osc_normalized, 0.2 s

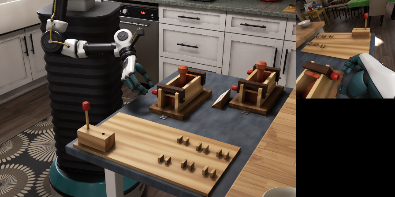R 418 -460 80, 71 -12 -70, -28 -95 -12, 37, tips 15 21 125, 24 73 125, 6 73 126, -10 40 66, -22 39 59. Base. Camera 694 -1682 638, -20 88 -43, 98 21 -1

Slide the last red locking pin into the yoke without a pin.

[-0.040, -0.201, 0.109, -0.036, 0.289, 0.123, 0.22, 0.000, 0.000, 0.000, 0.000, 0.000, 0.000, 0.000, 0.000, 0.000, 0.000, 0.000, 0.000, 0.000, 0.000, 0.000, 0.000, 0.000, 0.000]
